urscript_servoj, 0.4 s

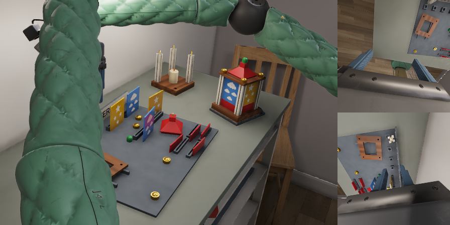R joints 114 2 -111 56 -60 88 -53, 934 134 222, 0 0 -100, 98 22 0, 35. L joints 119 59 -90 105 111 -109 49, 687 363 340, 0 0 -100, 0 -100 0, 110. Torso joints 530. Base. Camera 216 852 709, 42 -77 -48, -85 -52 8
servoj([1.9876, 0.0364, -1.9325, 0.9789, -1.0404, 1.5332, -0.9321]) # right
rq_move(175) # right
servoj([2.0685, 1.0320, -1.5717, 1.8267, 1.9303, -1.9086, 0.8559]) # left
rq_move(0) # left
set_torso([0.530])
set_base([0.000, 0.000, 0.0000])

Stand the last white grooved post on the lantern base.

servoj([1.9533, -0.0776, -1.9421, 0.8921, -1.0331, 1.5140, -0.9449]) # right
servoj([2.0690, 1.0299, -1.5717, 1.8270, 1.9309, -1.9087, 0.8582]) # left
set_base([0.000, 0.000, -0.0006])
